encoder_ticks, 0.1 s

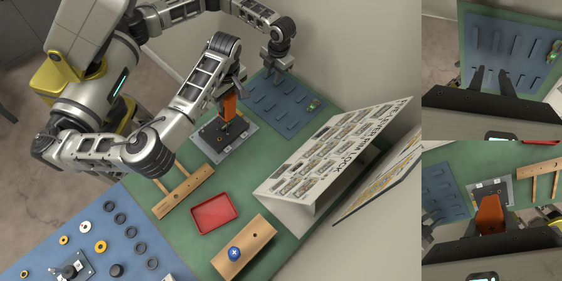R joints 111 1 -89 78 -70 96 -72, 403 68 216, 0 0 -100, -50 -87 0, 42. L joints 87 52 -83 84 87 -95 88, 500 316 81, -1 1 -100, 83 -55 -2, 32. Torso joints 380. Base. Camera 551 -396 896, -20 43 -88, 95 31 -6
3315,2060,1041,2937,1256,3141,1232,42,3034,2644,1104,3002,3042,966,3046,32,380,0,0,2048

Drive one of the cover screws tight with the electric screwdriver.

3312,2060,1039,2941,1254,3137,1234,32,3034,2644,1104,3002,3042,966,3046,32,380,0,0,2048
